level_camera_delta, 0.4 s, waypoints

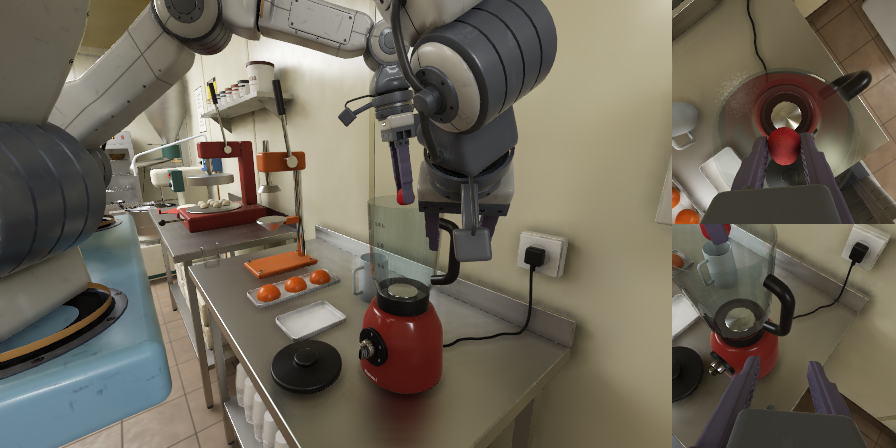R 153 126 371, 26 71 66, 93 0 -36, 44. L 124 89 545, 16 99 2, 7 1 -100, 29. Camera 1357, -1 25 97, 100 2 0

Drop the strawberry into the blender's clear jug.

R500500500 L502536499500500499499
